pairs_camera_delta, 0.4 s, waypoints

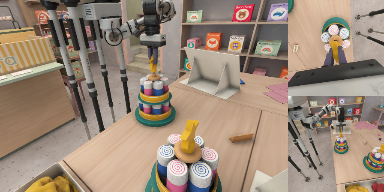R 44 -165 718, 6 88 48, -78 -25 57, 14. Base. Camera 1274, -6 -87 -49

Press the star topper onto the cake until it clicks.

position x=+0 y=+2 z=+1 rotation rx=+0.1 ry=+0.1 rz=+0.1 grip=-14 | base forward=+0 left=+0 turn_left=+0.0
